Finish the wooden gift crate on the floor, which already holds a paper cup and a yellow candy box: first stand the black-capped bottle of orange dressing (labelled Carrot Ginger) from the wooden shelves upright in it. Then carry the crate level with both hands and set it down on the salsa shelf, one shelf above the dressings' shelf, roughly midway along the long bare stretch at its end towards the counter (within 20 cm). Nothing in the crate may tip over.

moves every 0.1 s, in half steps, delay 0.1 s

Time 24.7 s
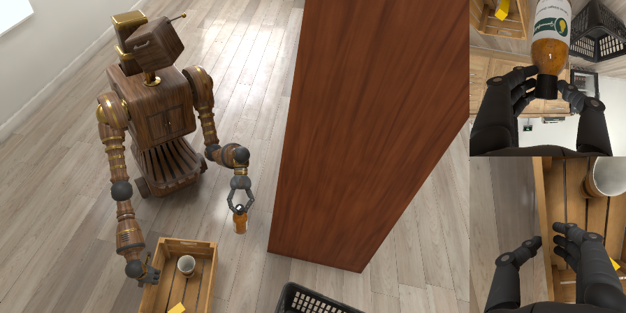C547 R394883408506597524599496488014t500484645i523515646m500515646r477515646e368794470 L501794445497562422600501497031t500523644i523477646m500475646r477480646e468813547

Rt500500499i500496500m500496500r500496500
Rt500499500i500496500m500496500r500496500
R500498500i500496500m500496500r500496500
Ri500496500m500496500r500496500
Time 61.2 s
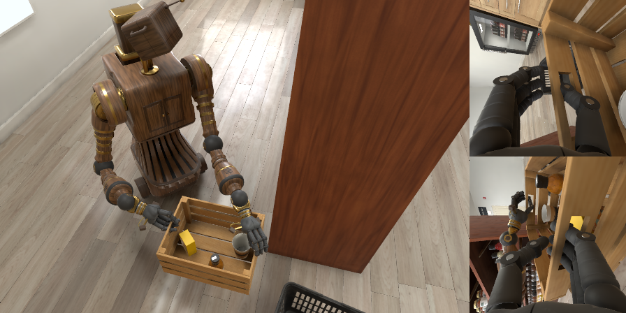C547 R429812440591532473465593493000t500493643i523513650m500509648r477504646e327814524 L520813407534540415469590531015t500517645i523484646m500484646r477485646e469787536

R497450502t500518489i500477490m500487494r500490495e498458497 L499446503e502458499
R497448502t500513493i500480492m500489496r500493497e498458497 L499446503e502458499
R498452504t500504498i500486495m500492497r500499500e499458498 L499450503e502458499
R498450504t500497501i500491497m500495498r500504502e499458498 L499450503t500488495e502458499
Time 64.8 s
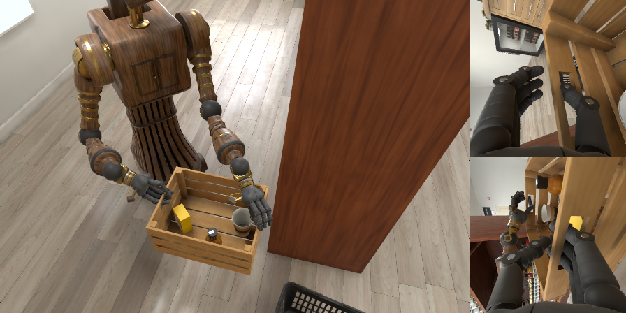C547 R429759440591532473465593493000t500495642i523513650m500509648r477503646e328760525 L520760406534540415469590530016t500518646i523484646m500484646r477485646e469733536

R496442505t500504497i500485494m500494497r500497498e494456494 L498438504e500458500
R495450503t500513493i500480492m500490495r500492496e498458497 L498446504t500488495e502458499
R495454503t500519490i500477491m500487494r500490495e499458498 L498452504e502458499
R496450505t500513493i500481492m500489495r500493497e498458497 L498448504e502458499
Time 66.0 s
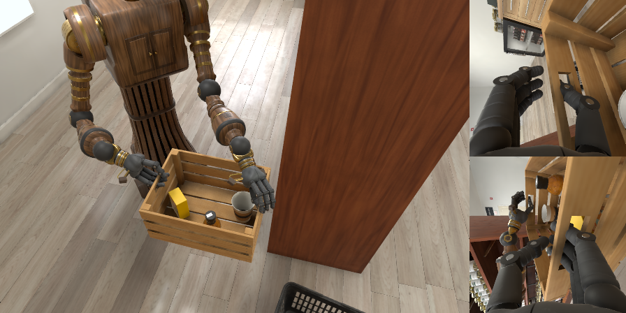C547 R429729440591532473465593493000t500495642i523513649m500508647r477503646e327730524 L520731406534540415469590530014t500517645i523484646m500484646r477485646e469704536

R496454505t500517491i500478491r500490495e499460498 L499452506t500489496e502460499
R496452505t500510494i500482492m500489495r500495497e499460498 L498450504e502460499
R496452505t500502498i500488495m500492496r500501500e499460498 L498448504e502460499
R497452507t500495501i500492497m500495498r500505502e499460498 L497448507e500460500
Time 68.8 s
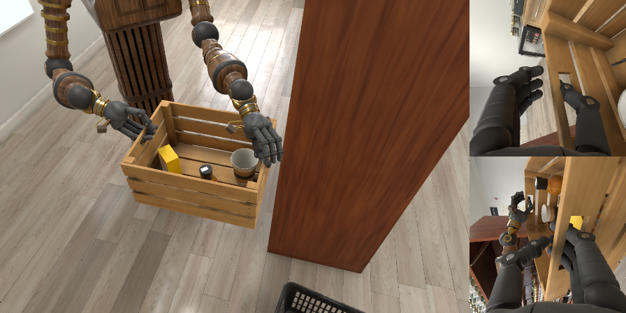C547 R429671440591532473465593493000t500492643i523513650m500509648r477505646e328670525 L520672406534540415469590531014t500516644i523484646m500484646r477485646e469643536

Rt500516492i500479492m500488495r500491496
R494488506t500519490i500477491m500486494r500489495 Lt500488496
Rt500512494i500481493m500489496r500494497
Rt500503498i500487495m500492497r500499500
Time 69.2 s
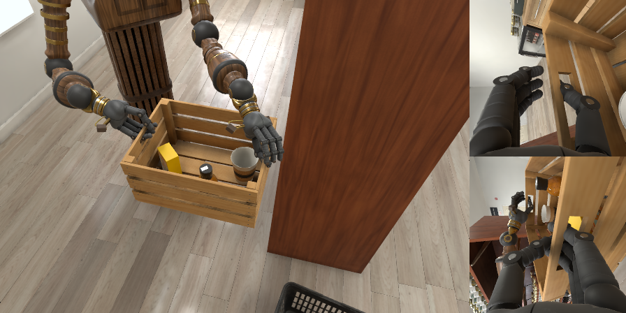C547 R429671440591532473465593493000t500499640i523508648m500509648r477498643e328670525 L520672406534540415469590531014t500517645i523484646m500484646r477485646e469643536

Rt500496501i500492497m500495498r500505502 L497486507t500488496
R497486507t500493503i500493498m500497499r500506503 L497484507
R497476507e499484498 L499472506e502482499
R497458507e499466498 L499456506e502464499
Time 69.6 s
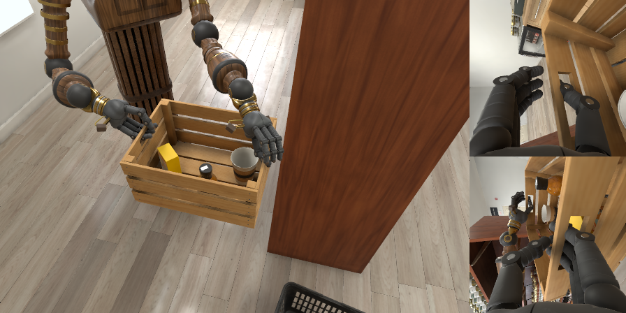C547 R429670440591532473465593493000t500494642i523513650m500509648r477504646e328669525 L520671406534541415469590531015t500517645i523484646m500484646r477485646e469642536

R495444508t500504498i500485495m500494498r500496499e498456497 L497440507e502456499
R494440509t500513493i500480492m500489495r500492496e496456493 L496436509e500458500
R494444509t500519489i500477490m500486493r500489494e497458495 L495440508e500460500
R494452506t500516491i500479491m500487494r500491495e498460497 L497448507e500460500
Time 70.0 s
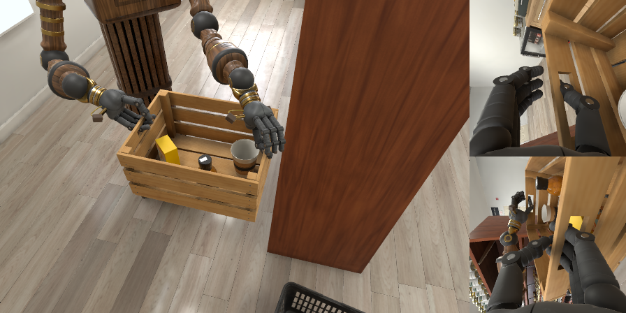C547 R429659440591532473465593493000t500498641i523510648m500509647r477500644e327659524 L520660406534540415469590530014t500516645i523484646m500484646r477485646e469633536

R496464505t500507496i500485494m500491496r500497499e500460500 L497462507e503460501
Rt500499500i500490497m500493498r500503502e501476502 Lt500489495e503474501
R495490508t500493503i500494499m500497499r500507503 L497488507
Rt500493502
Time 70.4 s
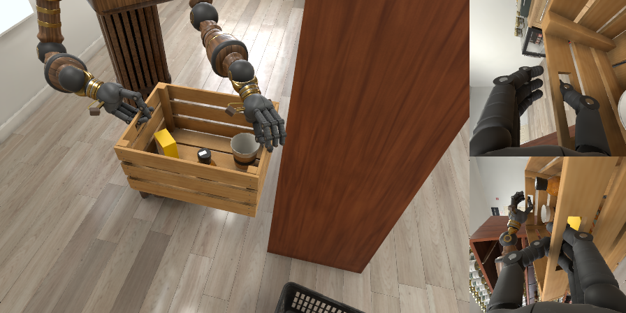C547 R429656440591533473464593493000t500497641i523510649m500510648r477501645e328654525 L520657406534541415469590531014t500517645i523484646m500484646r477485646e469627536

Rt500495502i500491497 Lt500489496
hold
Rt500507497i500483494m500493497r500495498
Rt500516492i500479491m500488495r500491496
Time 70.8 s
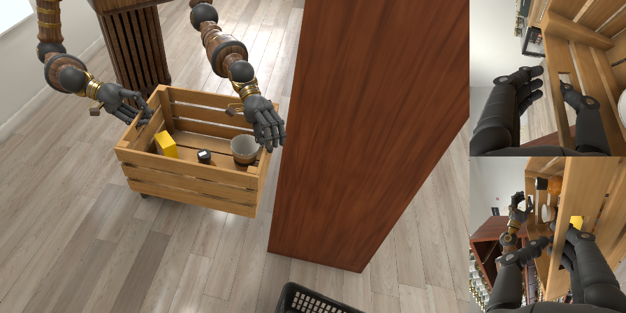C547 R429656440591532473465593493000t500493642i523513650m500509647r477505646e328654525 L520657406534540415469590531014t500517645i523484646m500484646r477485646e469627536

Rt500519489i500477490m500486494r500489495
Rt500512494i500481493m500489496r500494498
Rt500503498i500487495m500492497r500499500
Rt500496502i500492498m500496499r500505502
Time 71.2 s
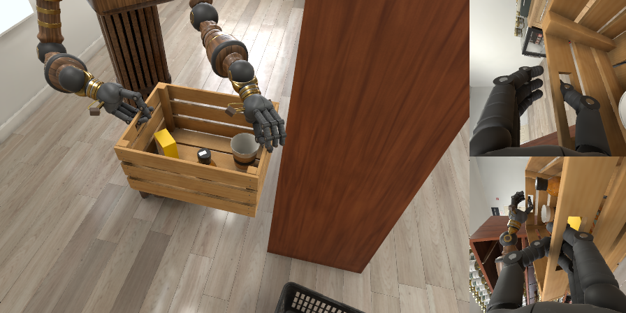C547 R429656440591532473465593493000t500499640i523508648m500510648r477498644e328654525 L520657406534540415469590531015t500517645i523484646m500484646r477485646e469627536

Rt500493502i500493498m500497499r500506502
hold
hold
Rt500504498i500485495m500494498r500497499
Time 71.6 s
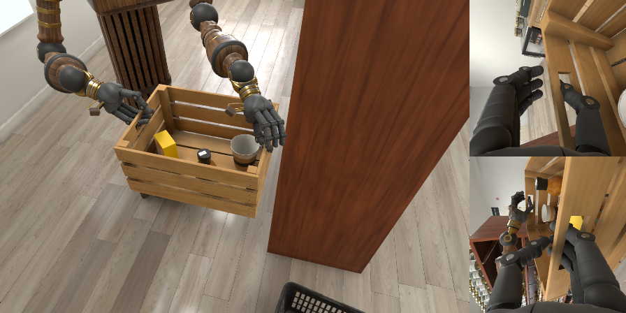C547 R429655440591532473465593493000t500493642i523513649m500509647r477505646e328654525 L520657406534540415469590531015t500517645i523484646m500484646r477485646e469627536

Rt500513494i500481493m500489496r500492497
R497490514t500519490i500478491m500486494r500489495 L499488517
R496494524498498501500t500516492m500487494r500491496 L499492529
R496496535498496501500t500507496i500484494m500491496r500497499 L501494544
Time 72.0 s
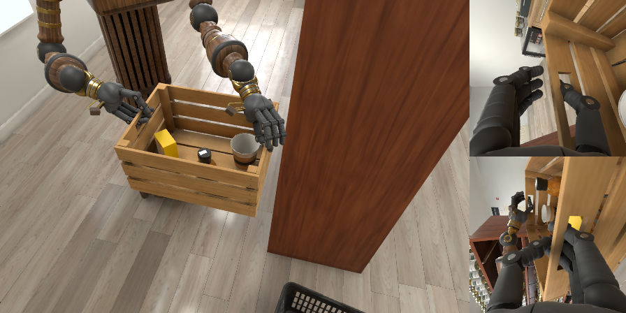C547 R429656440591532473465593493000t500499640i523509648m500509647r477499644e328654525 L520657408534540415469590531015t500517645i523484646m500484646r477485646e469628537

R496498543497494502500t500499500i500490496m500494497r500502501 L501496556
R496500551497492502500t500493503i500494499m500497499r500505503 L501496567
R496502561499492503500t500493503i500494498r500505502 L503498578
R493502565499492503500 L503498585
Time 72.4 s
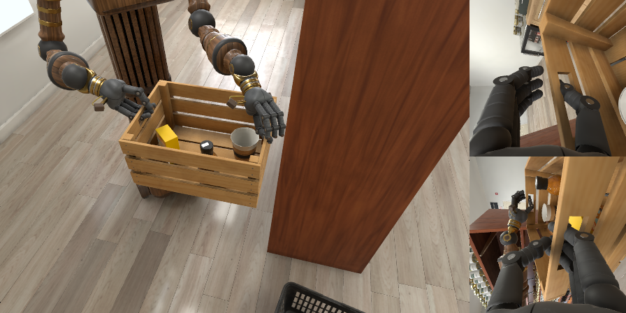C547 R429658449592532477465593491000t500496641i523511649m500509647r477503646e326655531 L521659419534541415469590531015t500517645i523484646m500484646r477485646e466637546

R491502566498490501500t500498500i500488496m500497499r500499499 L501496589500498500500
R491502566498488501500t500508496i500483494m500492497r500494497 L500494592500496500500
R490502565498488501500t500516491i500478491m500487494r500490495 L498496593500496500500
R489502563497488502500t500518490i500477490m500486494r500490495 L499496590500494500500
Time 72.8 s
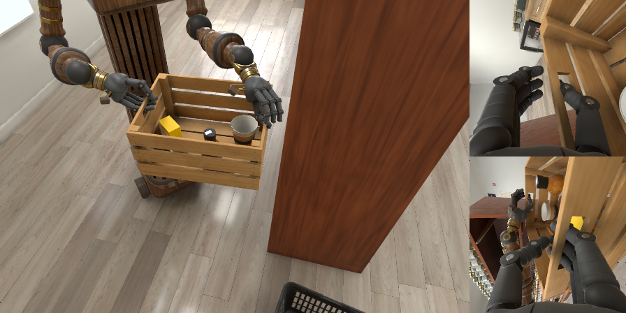C547 R428660465594532485466593489000t500496641i523512649m500508647r477502645e323655542 L522662440536541416469590530015t500517645i523484646m500484646r477485646e460650564

R491502562497488502500t500511494i500481492m500489495r500494497 L500494592498492501500
R496498559498488501500t500503498i500487495m500492497r500499500 L503492592498492501500
R498498558499488503500t500496502i500492498m500495499r500504502 L506492590500490500500
R500496554498486501500t500493503i500494499m500497500r500505503 L508492589500488500500
